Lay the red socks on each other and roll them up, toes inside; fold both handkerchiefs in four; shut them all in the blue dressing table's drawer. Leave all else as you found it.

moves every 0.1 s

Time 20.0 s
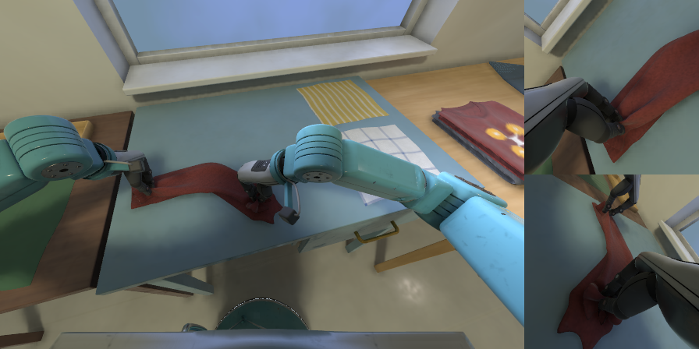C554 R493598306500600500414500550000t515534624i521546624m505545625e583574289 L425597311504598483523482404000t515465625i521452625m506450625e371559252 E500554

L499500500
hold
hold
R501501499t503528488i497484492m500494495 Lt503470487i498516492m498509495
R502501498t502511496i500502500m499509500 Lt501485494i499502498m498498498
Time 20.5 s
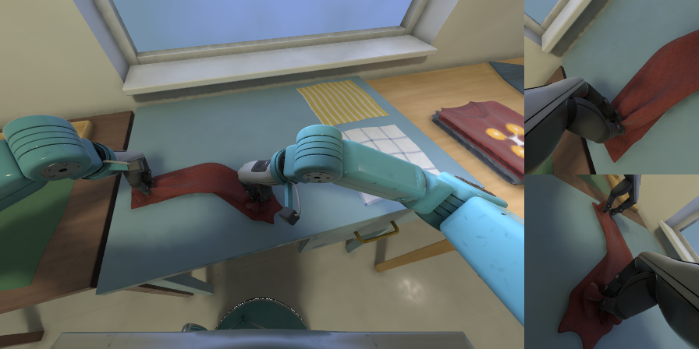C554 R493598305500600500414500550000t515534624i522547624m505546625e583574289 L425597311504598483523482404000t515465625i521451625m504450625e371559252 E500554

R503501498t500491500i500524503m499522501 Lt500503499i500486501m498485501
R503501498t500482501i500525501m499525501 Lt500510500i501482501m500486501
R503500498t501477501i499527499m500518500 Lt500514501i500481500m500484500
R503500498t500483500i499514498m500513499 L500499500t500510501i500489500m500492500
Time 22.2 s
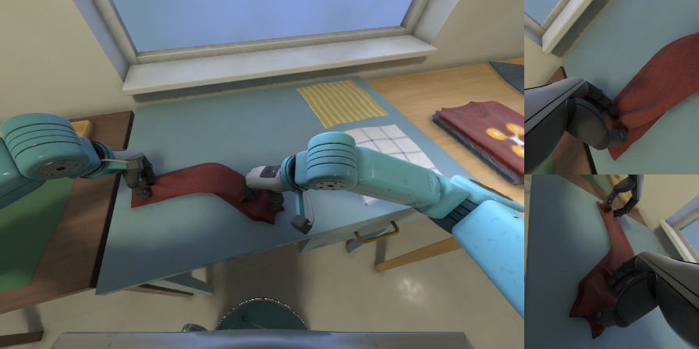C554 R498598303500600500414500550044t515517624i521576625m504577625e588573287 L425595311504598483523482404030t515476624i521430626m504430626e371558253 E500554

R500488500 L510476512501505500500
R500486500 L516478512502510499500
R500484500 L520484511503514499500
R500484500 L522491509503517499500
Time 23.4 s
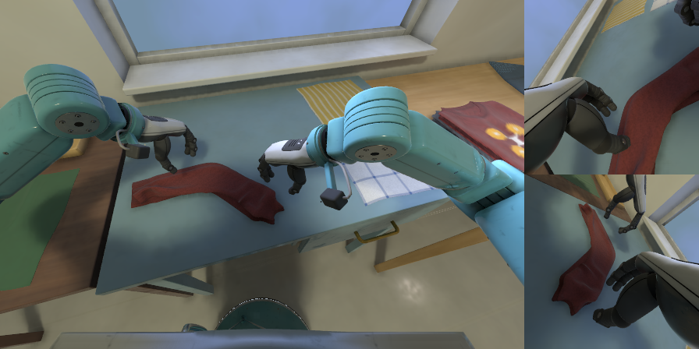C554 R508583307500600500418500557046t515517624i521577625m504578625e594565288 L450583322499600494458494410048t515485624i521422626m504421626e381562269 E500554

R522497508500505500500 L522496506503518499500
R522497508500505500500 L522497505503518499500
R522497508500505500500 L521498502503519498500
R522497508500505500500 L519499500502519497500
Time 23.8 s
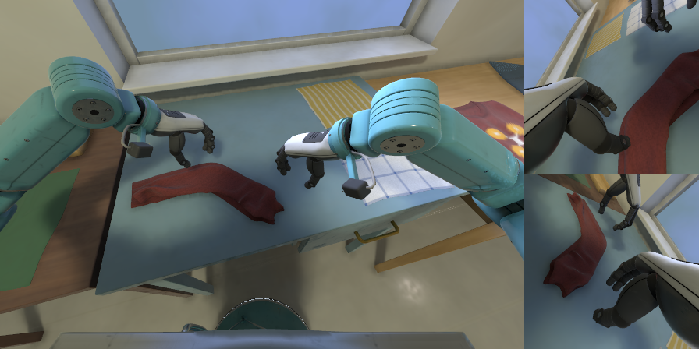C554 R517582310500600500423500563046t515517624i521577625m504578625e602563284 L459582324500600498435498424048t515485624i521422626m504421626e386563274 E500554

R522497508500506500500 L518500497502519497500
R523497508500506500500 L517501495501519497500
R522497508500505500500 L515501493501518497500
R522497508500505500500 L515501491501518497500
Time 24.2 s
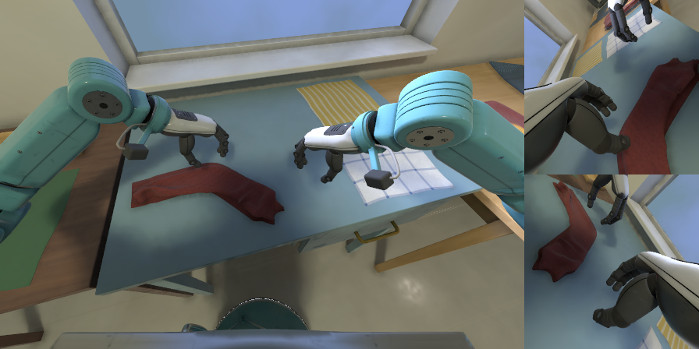C554 R527581313500600500428500569046t515517624i521577625m504578625e609561279 L466582323504600500417503444048t515485624i521422626m504421626e388564276 E500554

R523497508500505500500 L514502490500519497500
R524497508500506500500 L514503490500519497500
R524497509500506499500 L514503490500519497500
R523497509500506499500 L514502490500518497500
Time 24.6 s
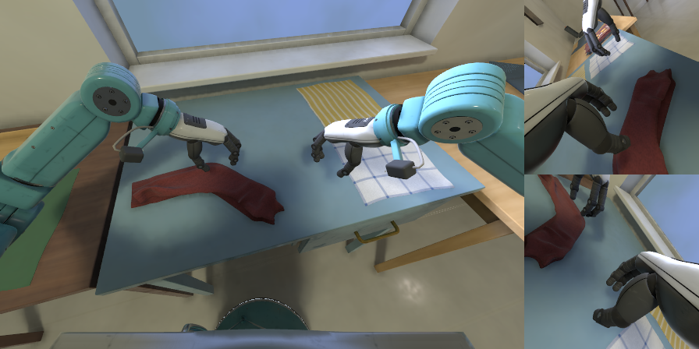C554 R536579317500600500434500575046t515517624i521577625m504578625e615558273 L472583319507600499405507469048t515485624i521422626m504421626e391566277 E500554

R523497508500505500500 L514502490500518497500
R524497508500505500500 L514502490500519497500
R524497508500506500500 L515502490500519497500
R524497509500506500500 L514503490500518497500
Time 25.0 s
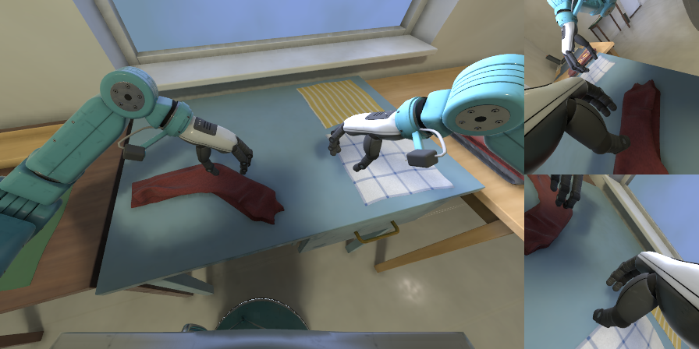C554 R546578321500600500440500580046t515517624i521577625m504578625e620555268 L478584314511599497401511496048t515485624i521422626m504421626e396568280 E500554

R524496509500506500500 L514503490500518497500
R524496509500506500500 L514502490500519497500
R524497509500506500500 L514502490500519497500
R524497509500506500500 L514502490500519497500
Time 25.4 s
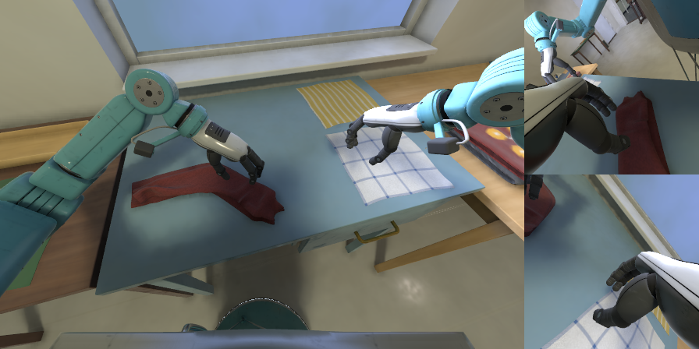C554 R556577325500600500447500585046t515517624i521577625m504578625e624553263 L484585310514599493404516523048t515485624i521422626m504421626e403570284 E500554

R525497508500506500500 L515502490500518497500
R525497508500506500500 L515502490500518497500
R525497509500506499500 L514503490500519497500
R523496509500505499500e506491491 L513502491500518497500
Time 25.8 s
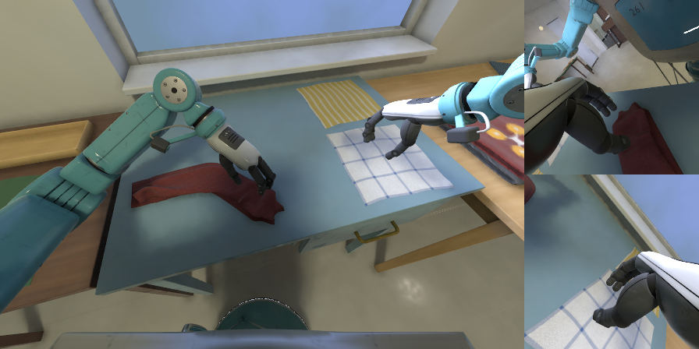C554 R566575328500600500454500589046t515517624i521577625m504578625e626550258 L491586306517598489414520548048t515485624i521422626m504421626e411571288 E500554

R515497505500503500500 L509501494500511498500
hold
hold
hold
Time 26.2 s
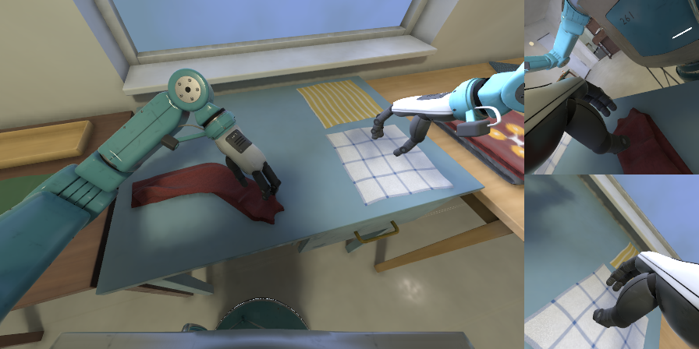C554 R570575330500600500457500590046t515517624i521577625m504578625e627548257 L493586304517598488420521556048t515485624i521422626m504421626e414571289 E500554

hold
L506507496504500505500
L511513493507500509500
L514517491508500511500
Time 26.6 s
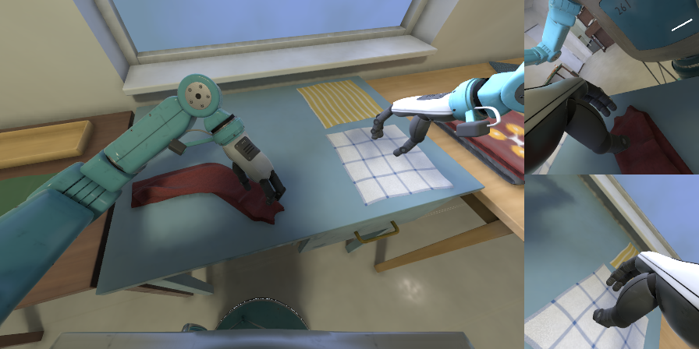C554 R570575330500600500457500590046t515517624i521577625m504578625e627548257 L496590303509599494418511557048t515485624i521422626m504421626e416571290 E500554

L513518492507500510500
R500500501 L509519493505500507500
L505520497
L502519499501500501500
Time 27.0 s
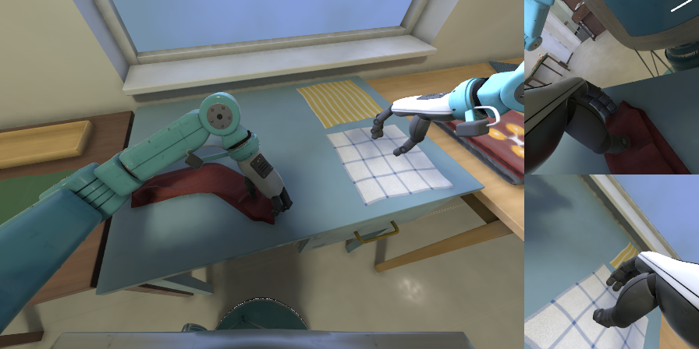C554 R570575330500600500457500590046t515517624i521577625m504578625e627548257 L499598301500600499418500557048t515485624i521422626m504421626e420572290 E500554

L500516499
L500509500
L499508500
hold
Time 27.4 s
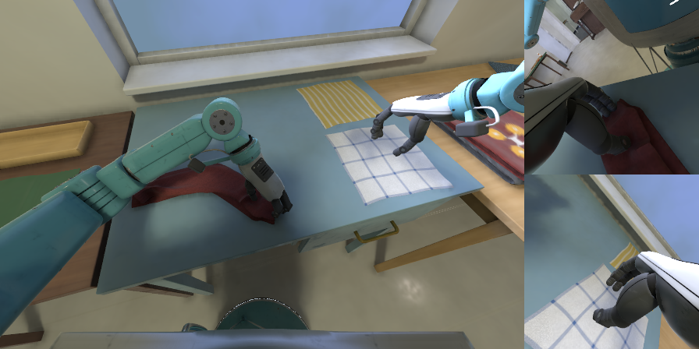C554 R570575330500600500457500590046t515517624i521577625m504578625e627548257 L499600301500600501418500557048t515485624i521422625m504422625e420573290 E500554

hold
Lt500499501
Lt500494500i500505500m500505500
L498507501t500495500
Li500505500
L497508502t500495500i500505500m500504500
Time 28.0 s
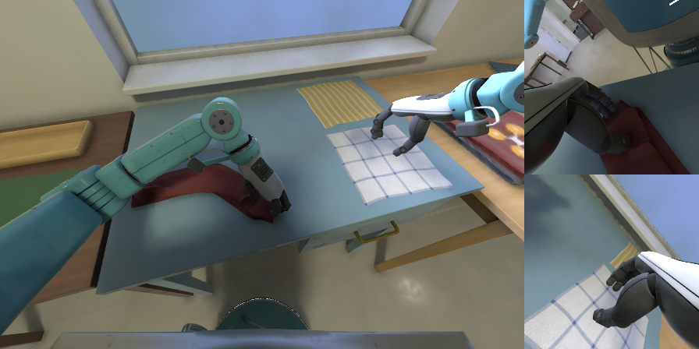C554 R570575330500600500457500590046t515517624i521577625m504578625e627548257 L499599301500600501418499557042t515484624i521426625m504427625e420573290 E500554

Li500505500m500504500
L497507502i500505500m500504501
Lt500496501i500506500m500504501
L497507502t500496500i500506500m500504500
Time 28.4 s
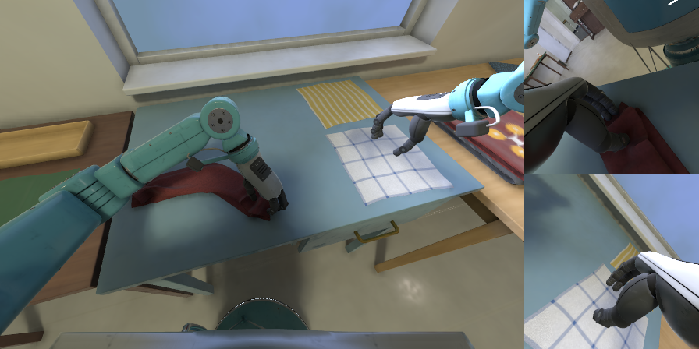C554 R570575330500600500457500590046t515517624i521577625m504578625e627548257 L498599302500600501418499557034t515481624i521432626m504431625e419573290 E500554

Lt500496500i500506500m500505500
L497508502t500495500i500506500m500505500
Li500506500m500505500
L497508501t500496500i500506499m500505500
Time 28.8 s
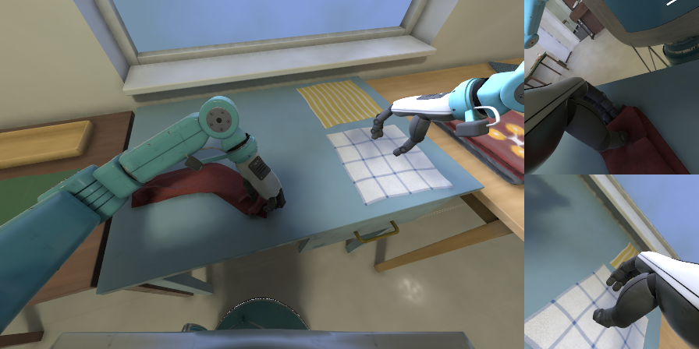C554 R570575330500600500457500590046t515517624i521577625m504578625e627548257 L497599302500600501418499557024t515478624i521439626m504437625e419573290 E500554

L497508501t500495500i500506499m500505500
L497508502t500495500i500506500m500504500
Lm500504500
L498507501t500501500i500505500m500504500
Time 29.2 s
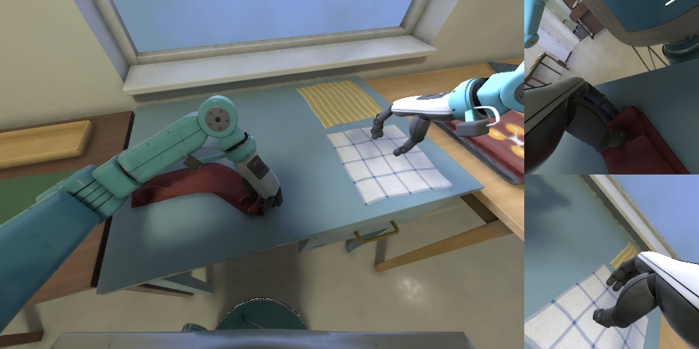C554 R570575330500600500457500590046t515517624i521577625m504578625e627548257 L497599303500600501418499557016t515475624i521445626m504443625e418572290 E500554

L498508501i500506499m500504500
L497508502i500506499m500504500
L496504502498500498500i500505499m500504500
L496497503496500496500i500504499m500504500
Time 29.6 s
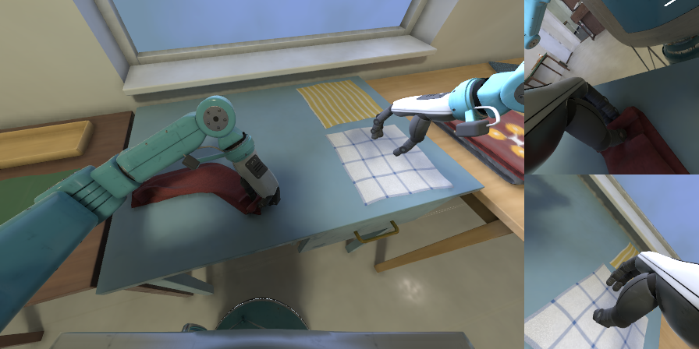C554 R570575330500600500457500590046t515517624i521577625m504578625e627548257 L496599303501600500418501557010t515474623i521450625m504448625e418573289 E500554

L495491504494500493500m500504500
L494485504492500490500m500505501
L492484505491500487500t500497500i500499500m500499500
L490487507490500486500t501485497i499506498m501503498
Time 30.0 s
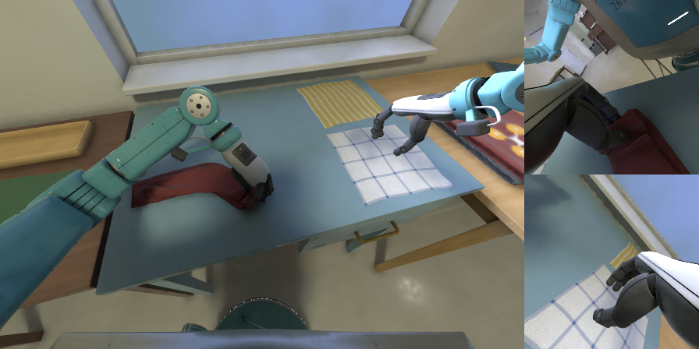C554 R570575330500600500457500590046t515517624i521577625m504578625e627548257 L494593304516598489420520556009t515475624i521452624m504451625e415574288 E500554

L488491508490500486500t503473493i498514494m501506496
L487495509489500485500t504468488i497519490m501510494
L484498512489500485500i497520490m500510495e492506492
L481501514489500485500t503470488i497520489m500511495
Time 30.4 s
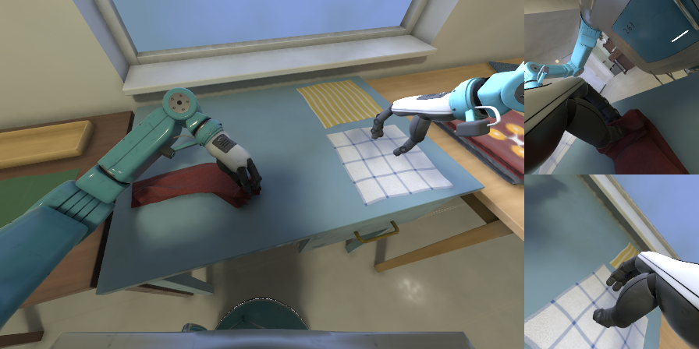C554 R570575330500600500457500590046t515517624i521577625m504578625e627548257 L488591308537589475427545551002t515469623i522453625m503452625e412577284 E500554

L481503514490500486500t503470488
L481506513490500486500t504469488m503511495
L483509512489500486500t504468487
L484512511489500485500
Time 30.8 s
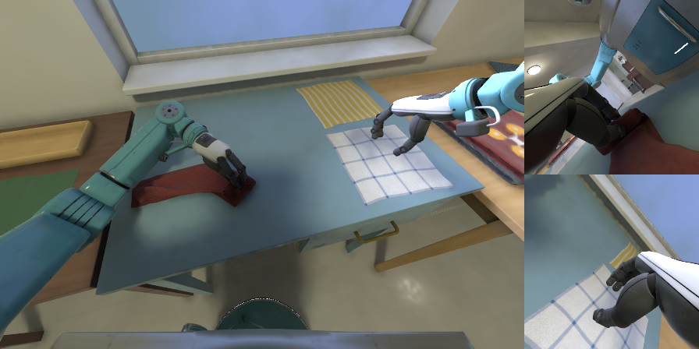C554 R570575330500600500457500590046t515517624i521577625m504578625e627548257 L481593313555575462439567542001t515468624i521452625m502453626e412580282 E500554

L489511508492500489500
L494506504496500495500
hold
hold
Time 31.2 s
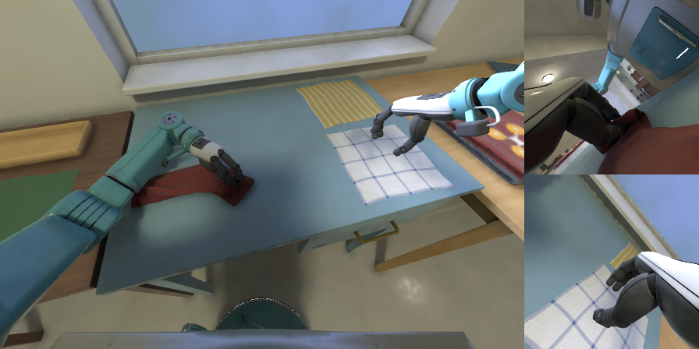C554 R570575330500600500457500590046t515517624i521577625m504578625e627548257 L479595314560568458444573539001t515468624i521452625m502453626e414581282 E500554

hold
Lt503470488
Lt502477492i498514494m502505496
Lt501493498i500494500m501492499
Lt500506501i500483501m500480501
Lt500509501i500481501m501484500
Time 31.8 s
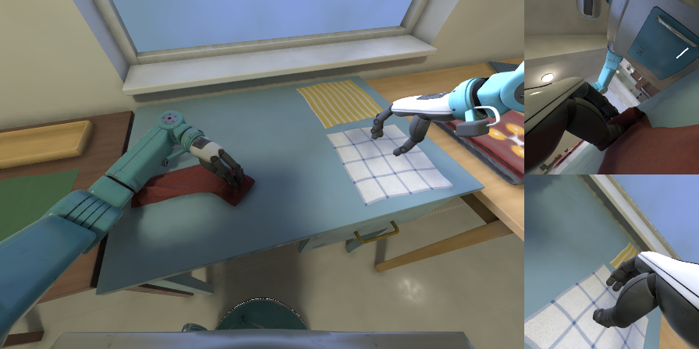C554 R570575330500600500457500590046t515517624i521577625m504578625e627548257 L479595314560568458444573539007t515467623i521445626m503444626e414581282 E500554

Lt500511501i500480499m502484499
Lt500506500i500491499m501493499
Lt500502500i500498499m500497500
Li500502500
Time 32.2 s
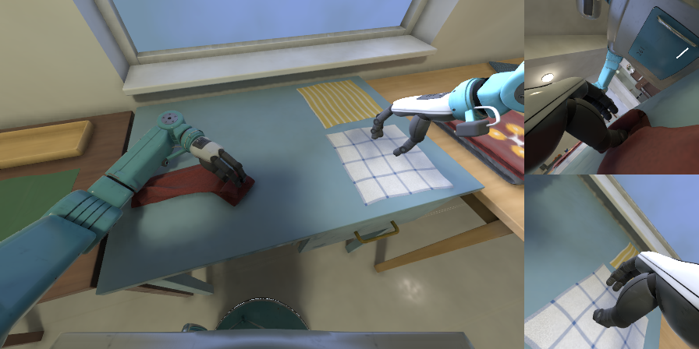C554 R570575330500600500457500590046t515517624i521577625m504578625e627548257 L479595314560568458444573539031t515476624i521430625m504430625e414581282 E500554

Lm500501500
L500500501
hold
L500499500
L499499500
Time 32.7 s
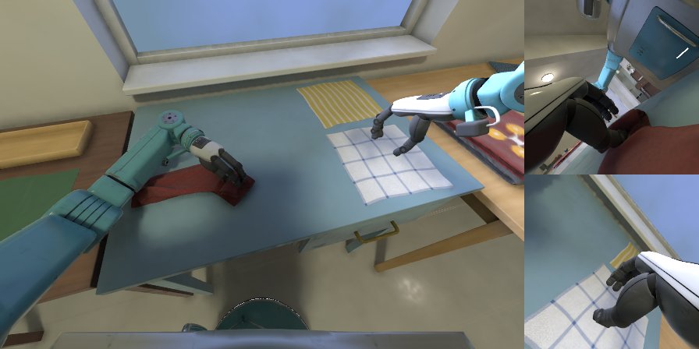C554 R570575330500600500457500590046t515517624i521577625m504578625e627548257 L479595314560568458444573539030t515476624i521430625m504431625e414581282 E500554

hold
L497497502
L495494504
L493492505
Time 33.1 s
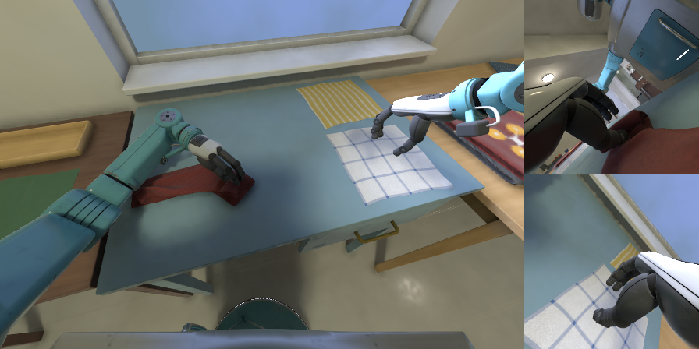C554 R570575330500600500457500590046t515517624i521577625m504578625e627548257 L478594315560568458444573539030t515476624i521430625m504431625e414580282 E500554

L492491506
L491490507
L490489507
L493492504
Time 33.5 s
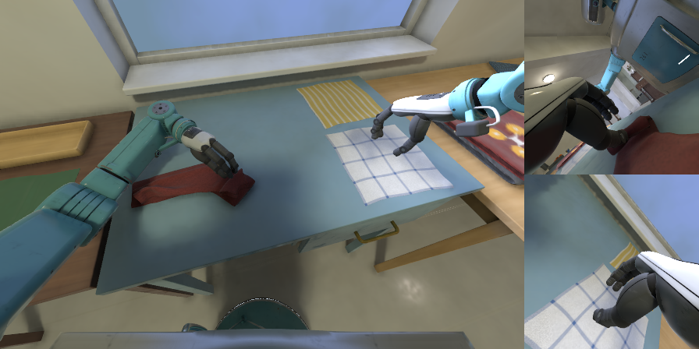C554 R570575330500600500457500590046t515517624i521577625m504578625e627548257 L474589318560568458444573539030t515476624i521430625m504431625e413578284 E500554

hold
hold
hold
L502497499505500506500t500499500i500501500
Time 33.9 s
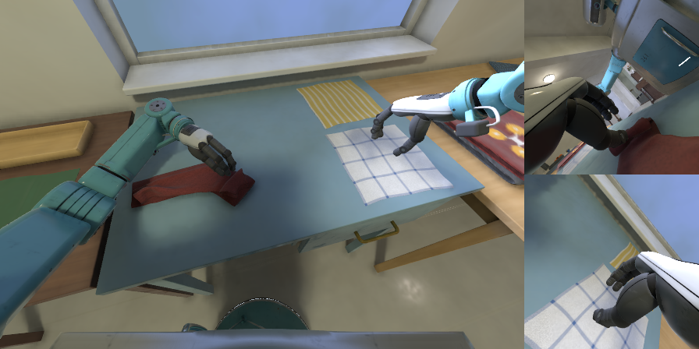C554 R570575330500600500457500590046t515517624i521577625m504578625e627548257 L474589318559569459443572539030t515476624i521430625m504431625e412577284 E500554

L504493498509500512500t500494499i500504499m500502499
L506491497511500515500t500498500i500502500m500502500
L506492497511500516500t500496500i500502500
L505493497511500516500t501489497i500506498m500504499e491485506
